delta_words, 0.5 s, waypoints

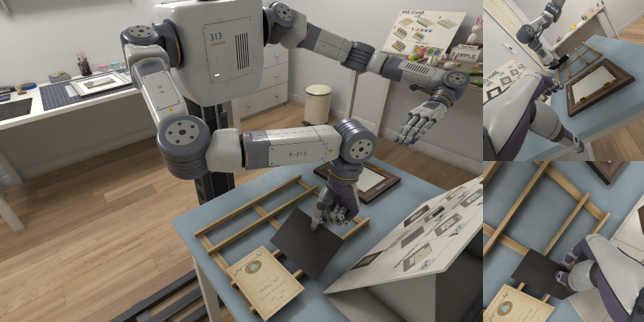R 139 496 438, -56 73 -39, 60 69 42, 0, tips 15 41 124, 16 54 125, 6 44 66, -9 40 58, -21 40 52. L 489 473 750, -35 91 -24, 74 43 52, 96, tips 15 12 123, 21 -103 125, 4 -106 125, -12 -106 122, -28 -104 102. Base. Camera 571, -4 57 82, 100 7 0

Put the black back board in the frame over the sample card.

R right 37 up 75 away 57 tipaway 12 cw 2 tipright 18t502511496i501492497m500501497r500501499l500501499 L left 1 away 1 ccw 1t500500500i500498499m500500500r500500500l500500500 B500500500
